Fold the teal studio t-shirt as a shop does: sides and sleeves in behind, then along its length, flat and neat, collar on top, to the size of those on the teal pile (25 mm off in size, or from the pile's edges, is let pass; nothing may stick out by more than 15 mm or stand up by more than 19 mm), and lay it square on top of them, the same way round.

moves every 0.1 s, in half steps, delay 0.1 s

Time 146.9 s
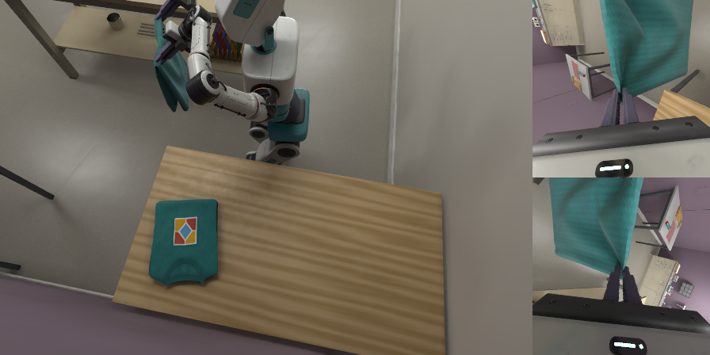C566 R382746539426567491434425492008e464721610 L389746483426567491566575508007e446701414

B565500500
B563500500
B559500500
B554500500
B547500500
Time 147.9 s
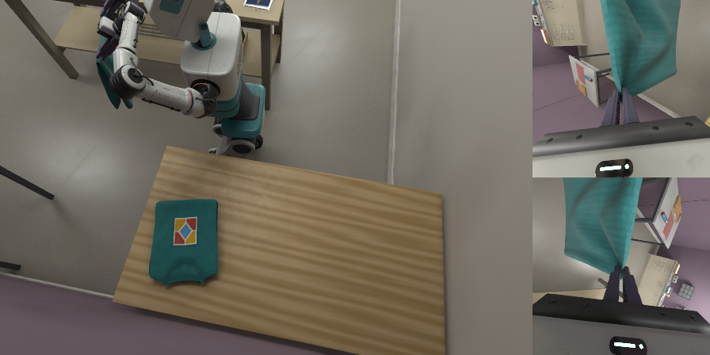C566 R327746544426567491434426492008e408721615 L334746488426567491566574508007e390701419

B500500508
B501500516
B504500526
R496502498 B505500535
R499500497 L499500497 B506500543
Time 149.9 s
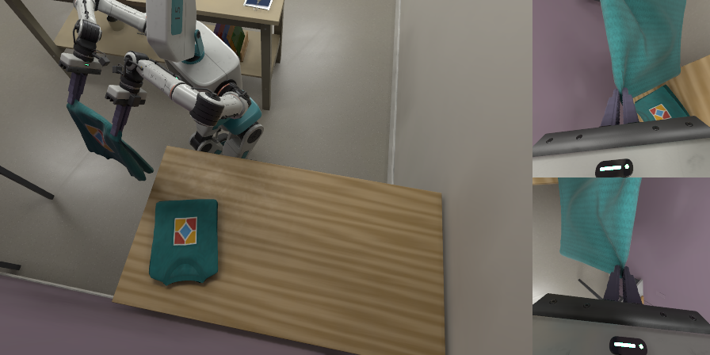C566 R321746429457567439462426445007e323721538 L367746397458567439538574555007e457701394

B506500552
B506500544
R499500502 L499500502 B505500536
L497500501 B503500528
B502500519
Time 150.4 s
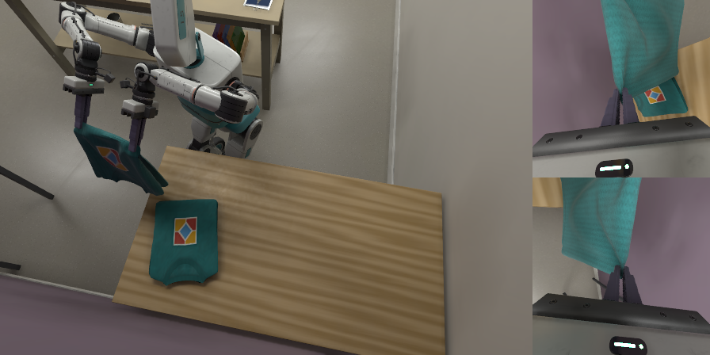C566 R333746405470567432473426439007e314721512 L385746382470567432527574561007e473701396

R499498502 B501500510
hold
L499500502 B500500501
B501500502
B501500504
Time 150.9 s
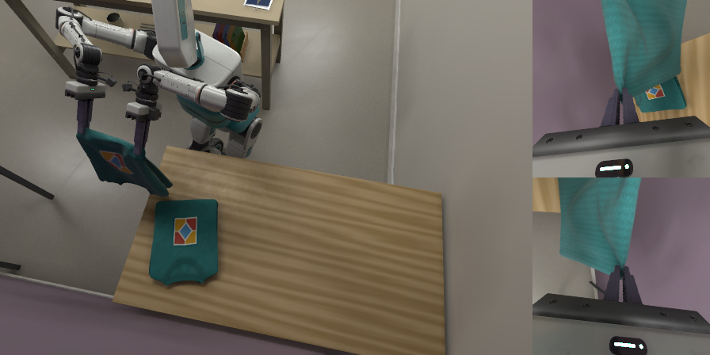C566 R336746401472567431475425438007e313721507 L388746380473567431525574562007e476700397

R500500500 B501500506
B501500508
B501500509
B501500510
B501500511
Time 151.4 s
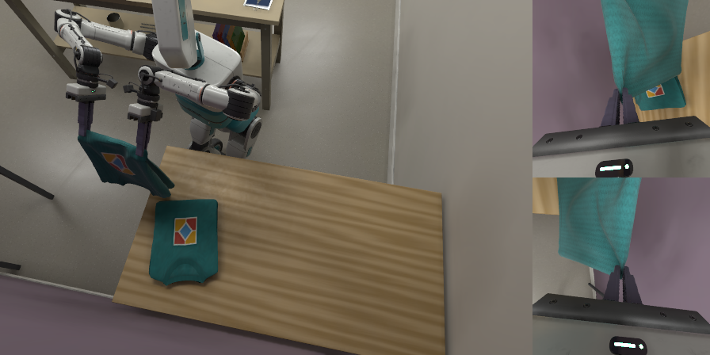C566 R338746398474567430477425438007e313721504 L391746379474567430523574563007e478700398

B501500512
B502500513
B502500514
B502500515
B502500516
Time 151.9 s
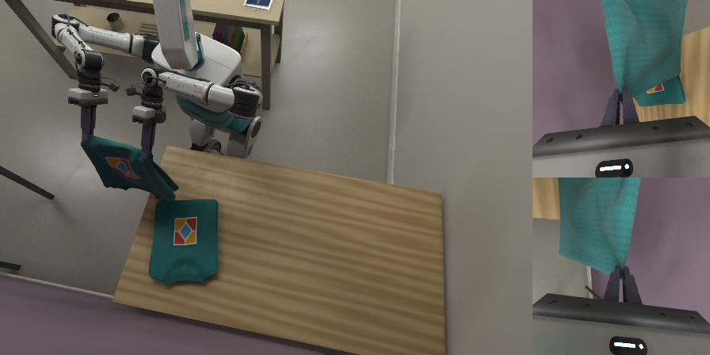C566 R342746393477567429480425437007e312721497 L396746376478567429520574564007e482700399

B502500517
B502500517
B502500517
B502500517
B502500517
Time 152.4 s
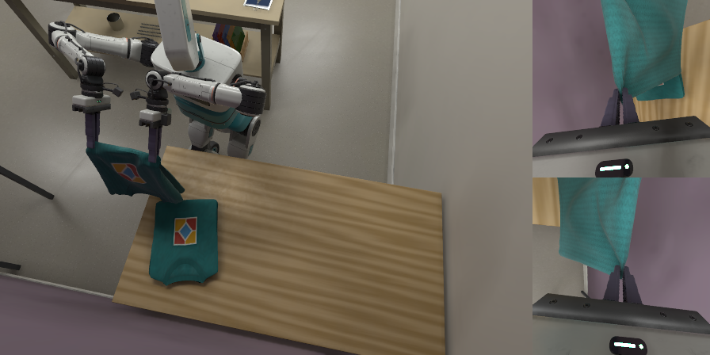C566 R348746386482567428484425435007e311721488 L403746372482567428516574565007e487700401

B502500517
B502500517
B502500517
B502500516
B502500515
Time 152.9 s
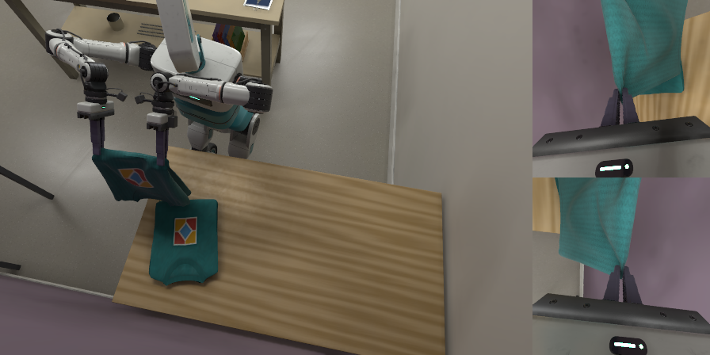C566 R355746379487567427488425434007e311721479 L410746370487567427512574566007e493700404

B502501515
B502501514
B502500513
B502499512
B501500511
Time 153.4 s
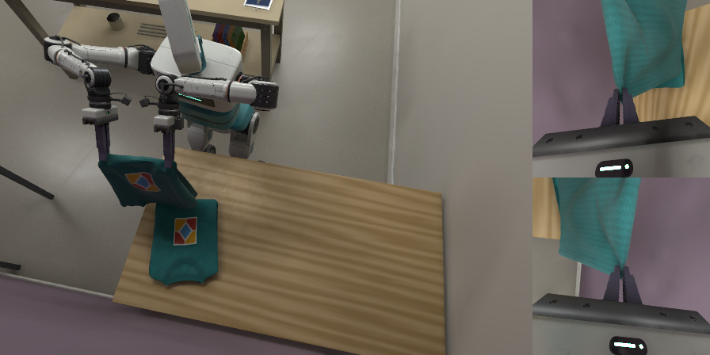C566 R360746374491567426492425434007e311721471 L416746367491567426508574566007e497700406

B501500509
B501500508
B501500507
B501500506
B500500504
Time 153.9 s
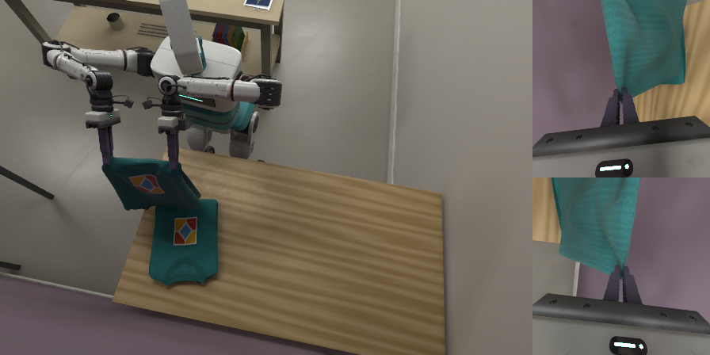C566 R364746371494567426494425434007e312721466 L421746366494567426506574566007e500700408

hold
B500500501
hold
hold
hold
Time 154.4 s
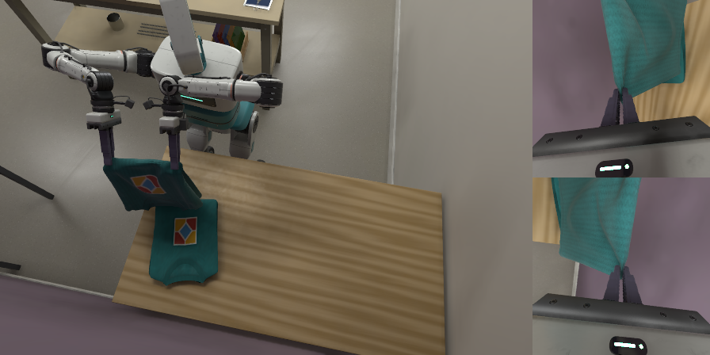C566 R365746370494567426495425434007e312721465 L422746366495567426505574567007e500700408

hold
hold
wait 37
R501500498 L501500498
R502500494 L502500494
R505500489497500501500 L504500491497500501500
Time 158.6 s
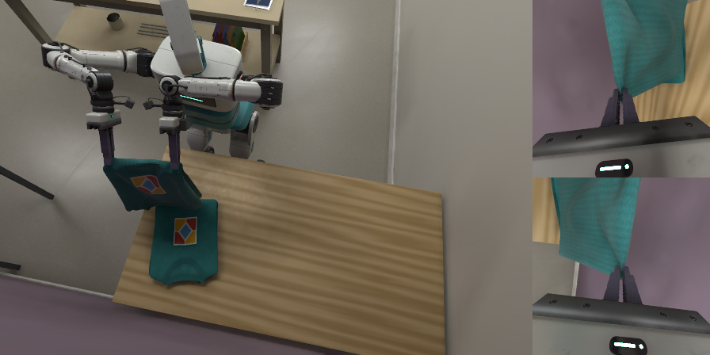C566 R365746370494567426495425434007e312721465 L422746366495567426505574567007e500701408

R504500486 L506500487
R505500483497498501500 L506500485497498501500
R508500477496498500500 L506500481496498500500
R509500474494498499500 L508500477495498502500
R510500472494498499500 L511500474495498502500
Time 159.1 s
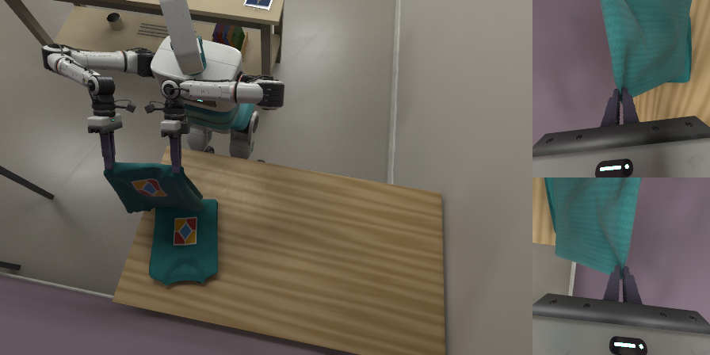C566 R367746366495565424496424435007e313721462 L423746362495565424505576564007e502702407

R510500467493498501500 L513498471493498501500
R511500464493498501500 L512498468491496500500
R513500460491498500500 L512500466491496500500
R514500458491496500500 L512500462491498500500
R513500455491496500500 L514500458491498500500
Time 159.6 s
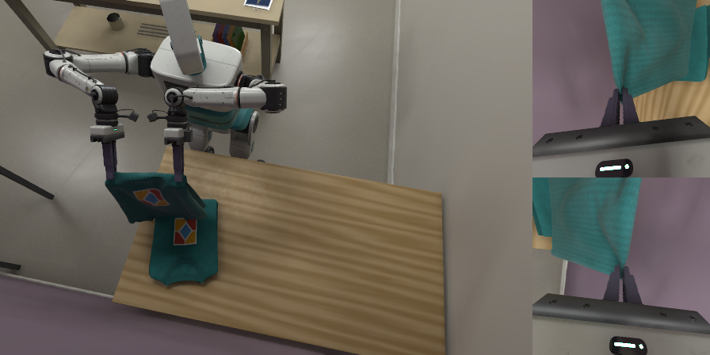C566 R370746356496560420497420441007e316722456 L426746353497559420503580559007e504704406

R514498452489498500500e514500478 L516500457491496500500e510506498
R515498450489498500500 L515498456490496502500
R515500450489496500500 L515498456488498502500
R515502445489496500500 L516500453489498500500
R516500444488498502500 L515502450489498500500
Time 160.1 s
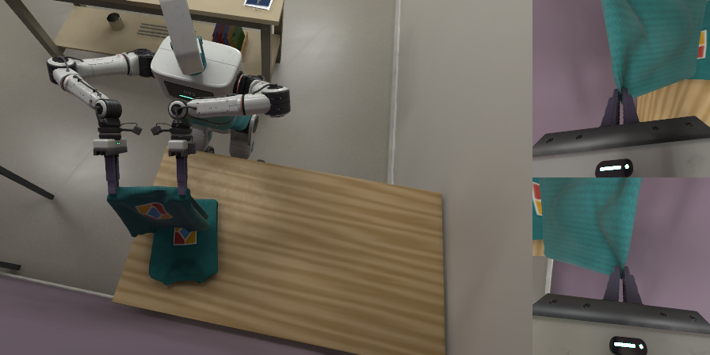C566 R374746343498552415499415448007e320724449 L431746341498552415501585552007e507706404

R515498445488498502500 L513500449488496502500
R513500445487498499500 L513500449488496502500
R511500444487498499500 L514500447489498500500e503510493
R514502443489496500500 L514500447487498499500
R514500443488496502500e525508474 L514500447487498501500
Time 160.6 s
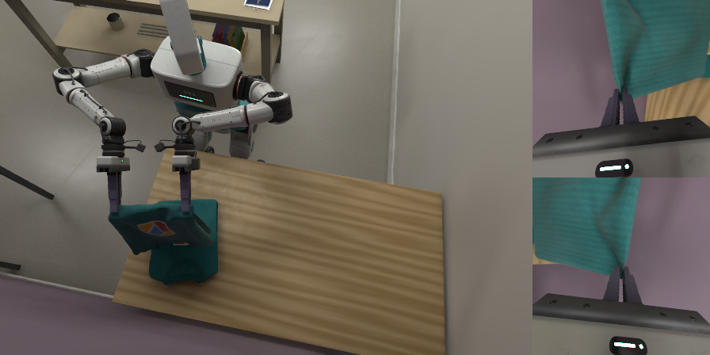C566 R378747327500543410500410457007e326727440 L435747327501544410500590544007e508710401

R511500444487498501500 L512502448488498502500
R511500444487498499500 L512502448488498502500
R510504446489498500500 L512504448489498500500
R510504448489498500500 L511504450489498500500
R512504448489498500500 L508504451489500500500
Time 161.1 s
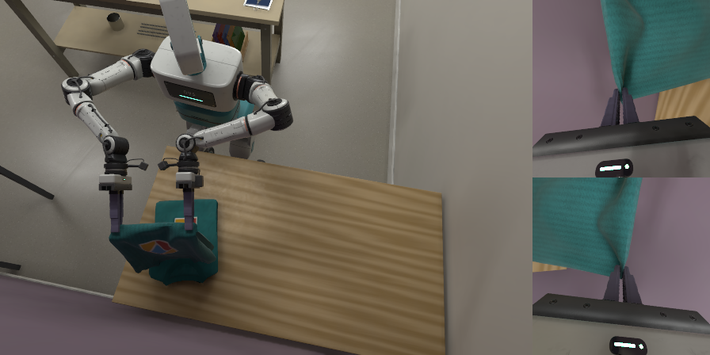C566 R381747311502534406501406466007e333731432 L438747312503534406499594534007e508714397

R509506449489500500500 L507504453489500500500e493512491
R508506451489500500500 L509506454489498500500
R507506453489498500500 L508506457491498500500
R507504455491498500500 L508506457491498500500
R507506459492498499500 L507506459491500500500
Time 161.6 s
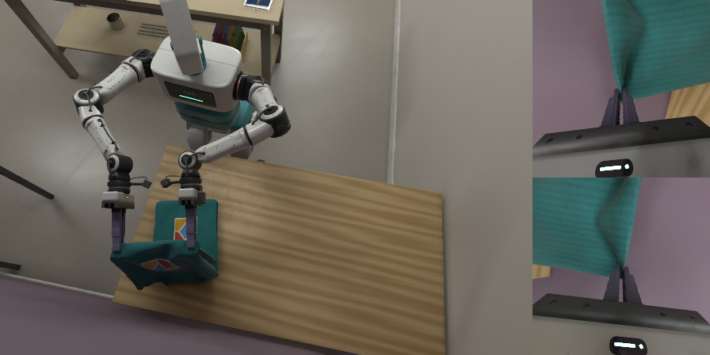C566 R384749298504526403501403474007e341738425 L440749300504526404499597526007e506719394

R506506461492500499500 L505506463491500500500
R505504463492500499500 L504504465491500500500
R505504467494500499500 L503506468494500499500
R502504470493500501500 L503506473494500499500
R503506473494500499500 L504502476
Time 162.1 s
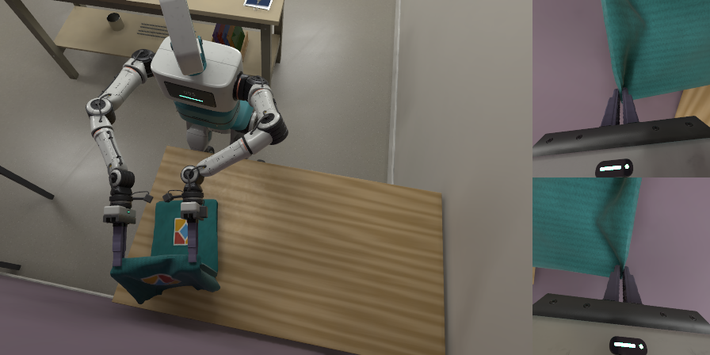C566 R385751287505519402500402481007e351744420 L442751289505519402499598519007e503724390

R504504476496500500500 L503504477496500500500
R502502479496500500500 L502504481496500500500
R501502483 L503502484496500500500e498516490
R499502487496500498500 L501502487496500500500e500518491
R501500492 L502500490e499512493
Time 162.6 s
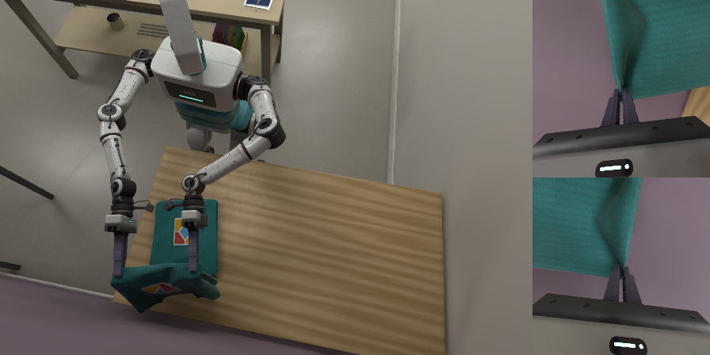C566 R386752279505515401501401485007e359747417 L443752282505515401499599515007e502727388

R501500494 L501500494498500499500e499506497
hold
hold
hold
hold
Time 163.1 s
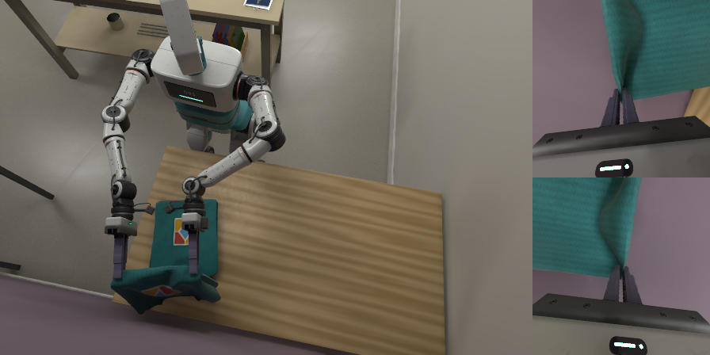C566 R387752278505514401500401486007e362748416 L443752281505514401499599514007e502729387

hold
hold
hold
R500508500 L502506501
R502516501 L502514501
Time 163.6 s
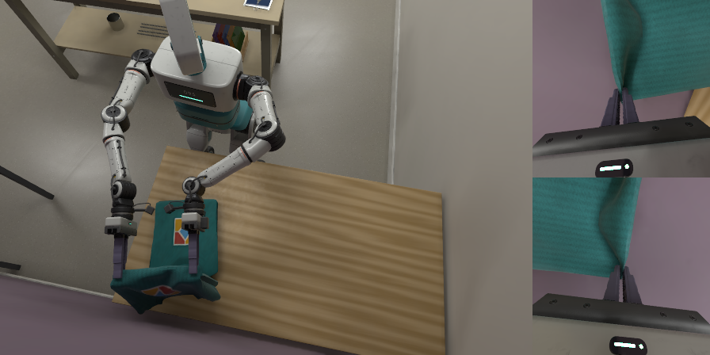C566 R387752278505514401500401486007e362748416 L443752281505514401499599514007e502729387

R503520499 L503520499
R503518499 L503522499
R504520502 L502522501
R501522503502500501500 L501522503502500501500
R499520502 L501520503
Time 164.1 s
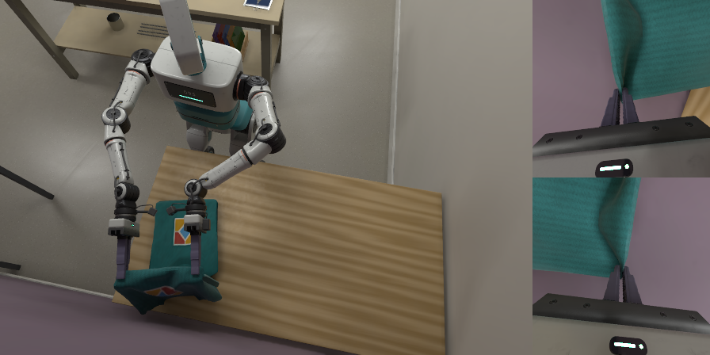C566 R387758278505514401500401486007e361751416 L444758281505514401499599514007e502731386

R501518503 L501520503
R502518505502500501500 L500520504
R501518507 L500518509503500499500
R497516516503500499500e473496506 L499512517
R498514525503500499500 L498510525502500501500
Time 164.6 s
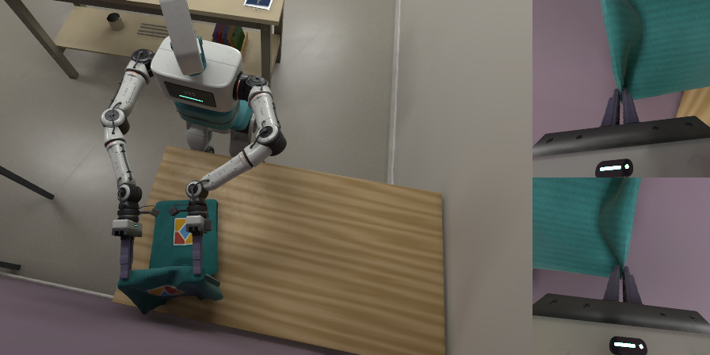C566 R387763279505516401501401484007e359753416 L444763282505516401499599516007e503733386

R497512532504500500500 L499512532504500502500
R499514537 L500514535e507490505
R498514534504500502500 L498516534504498500500e503490503
R497518532504498502500 L496518533e504496502
R500520530504498500500 L498518530504500500500
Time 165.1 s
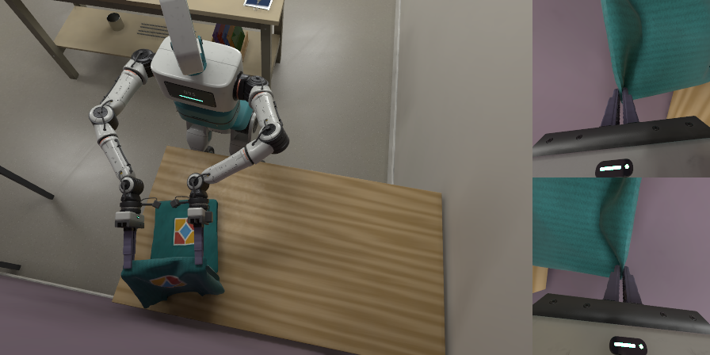C566 R387767288505519402501402481007e347752420 L443767291505519402499598519007e505732387

R499522532504500500500 L498520530504500500500
R499520532504500500500 L497520532504500502500
R497522532504500500500 L499522532504500502500
R498524530504500500500 L500524530504500500500
R500524530504500500500 L498526530504500500500
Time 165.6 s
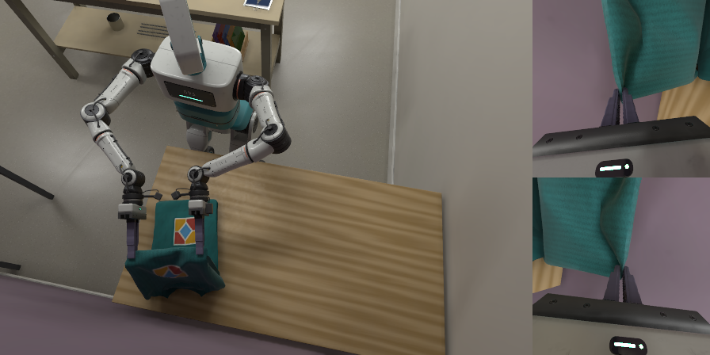C566 R386773297505523403501403477007e339753423 L443773299505523403498597523007e507732387

R498524530504500500500 L497526532504500500500
R498526530504500500500 L499526532
R498528530504500502500 L498528530504500502500
R498528530504500502500 L499528528504498500500e496500498
R499528528504500500500 L499526528504498500500e494498499
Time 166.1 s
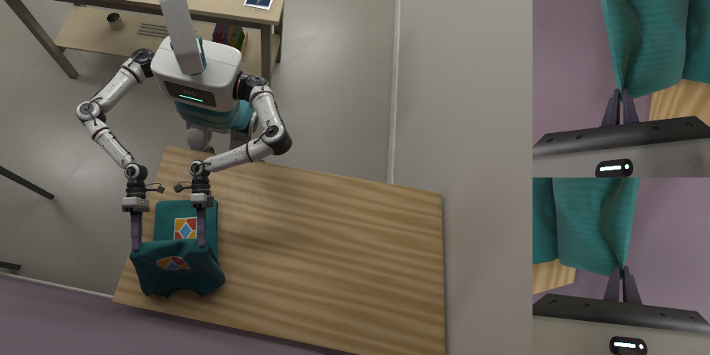C566 R386780305505527404501404473007e333756426 L442780308505527404498596527007e507734386

R499528528504500500500 L498526530
R499528528 L499528528504500502500
R499526528504500502500 L499528528504500500500
R499528528504500500500 L499526528504500500500
R499526528504500500500e487502510 L499526528504500500500
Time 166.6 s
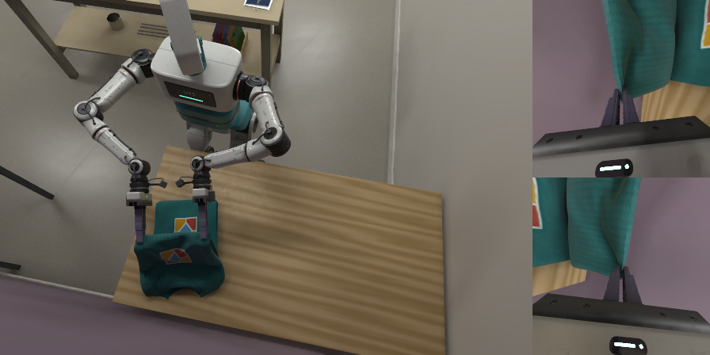C566 R385788313505530405502405470007e328759429 L442788316505531405498595530007e506735386

R498526525504500500500e488502508 L500526526
R500524526504500500500e490504509 L498526525504500502500
R498526525504500500500 L498526525504500500500
R499524523 L499524523504500500500
R499524522504500502500 L499524522504500500500
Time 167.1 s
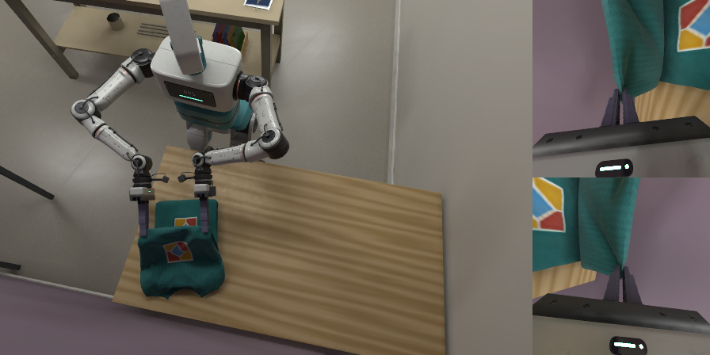C566 R385794320505534406502406466007e325760432 L441794323505534406498594534007e505738384

R499522522504500502500 L499522522
R499522522504500500500 L498520521504500502500
R498522519 L498520519504500500500
R499520517504500500500 L501520518
R499518517 L499520517504500502500e492502499
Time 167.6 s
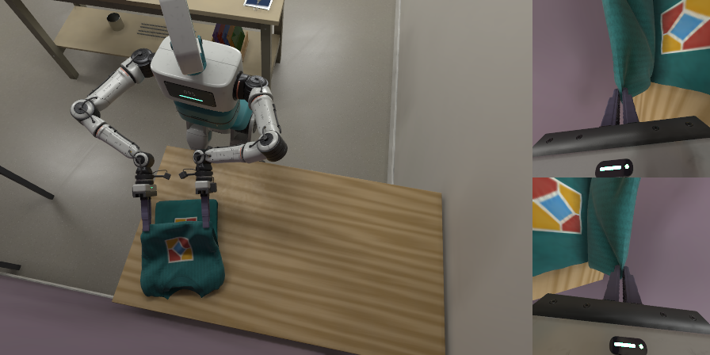C566 R385801326505537407502407463007e323763434 L441801329505537407498593537007e503740383

R500516515502500501500 L499516517504500502500
R498516514502500501500 L500514515
R499514513503500499500 L499516513503500499500
R501514513503500499500 L500514511504500500500
R500512511502500501500 L500512511
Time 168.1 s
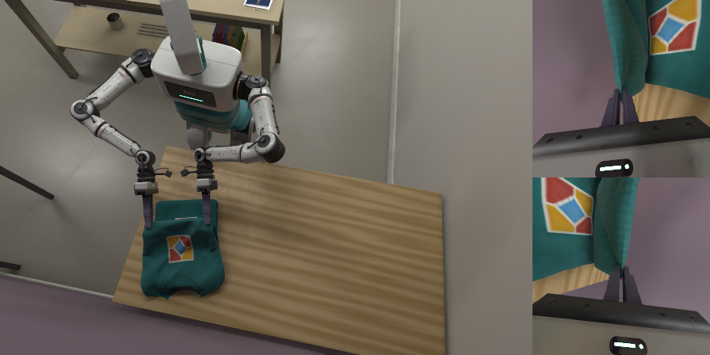C566 R384806330505539408502408461007e321765435 L441806333505539408498592539007e501742383

R499510508502500501500 L500510511
hold
L499502502
hold
hold
hold
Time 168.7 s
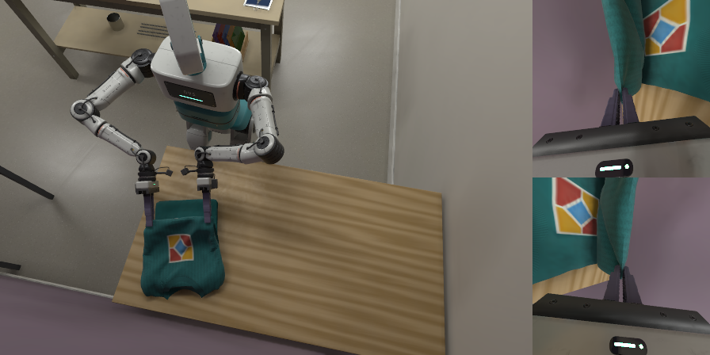C566 R384808332505540409502409460007e320766436 L441808335505540409498592540007e501743382

hold
R502500501
R501502503
R500504504 L500504504
R499508508 L499508508502500501500
R498510510502500501500 L498512510
R498512510 L500512511502500501500
R499514513503500499500 L501514513503500499500
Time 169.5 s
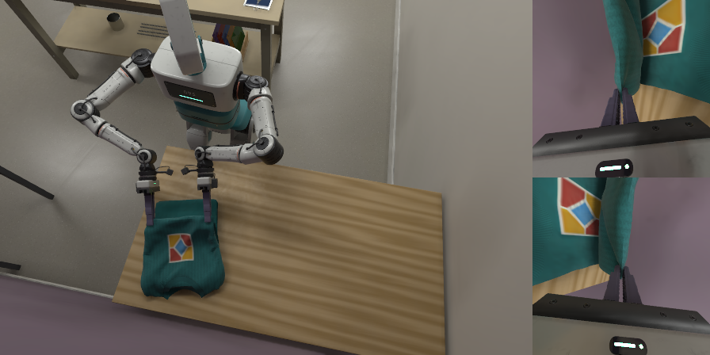C566 R384810334505541409502409459007e320767436 L441810337504541409498591541007e500744382

R500518515503500499500e497498503 L500516515
R499518517502500501500e497498503 L499518517504500502500
R498518519504500502500e495508507 L498520519504500502500
R499522522504500500500e495508507 L498520519504500500500
R499524522e495508507 L498522521
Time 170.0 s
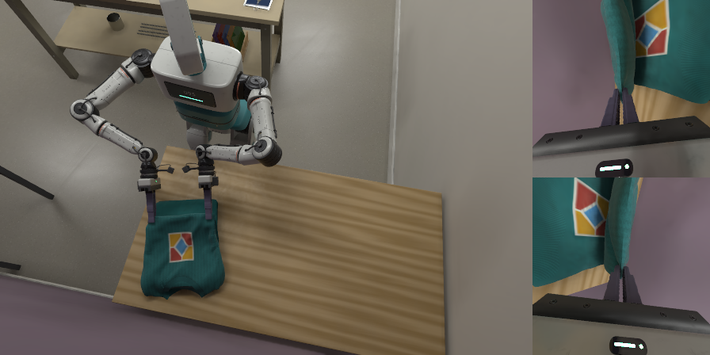C566 R384814338505543410503410457007e319768438 L441814341504543410497590543007e499747381

R498522521504500500500e494512508 L499524523504498500500
R499522523e494510508 L499524523
R498524525504500500500 L498524525504500502500
R498526525 L498524525504500502500
R499524523504500502500 L498524525504500500500
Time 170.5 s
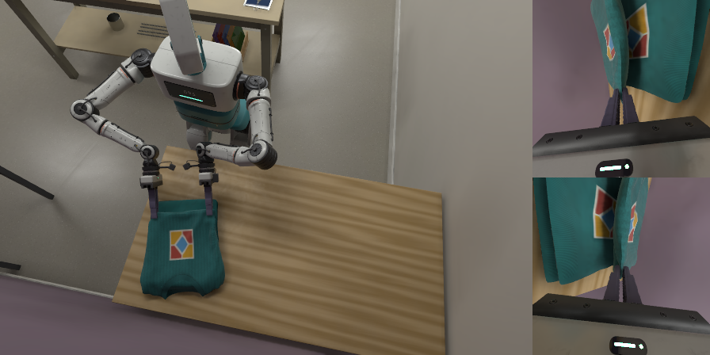C566 R383821345505546411502411454007e317770440 L440821347505546411497589546007e495751380

R499524523504500500500 L498524525506500501500
R500524526504500500500 L498524525506500501500
R498524525506500501500 L497524523504500500500
R497522523 L497522523504500500500e483510499
R499520523504500500500 L499520523504500500500
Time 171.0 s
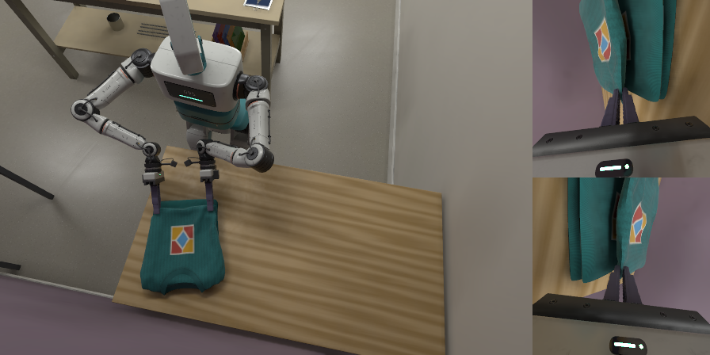C566 R383827351505550413502413450007e316773442 L439827354505550413497587550007e492756380

R499516523 L499516523
R499512522502500501500 L499514522504500502500
R499512522502500501500 L498512521
R500510520 L498510519503500499500
R499508517502500501500 L498508519
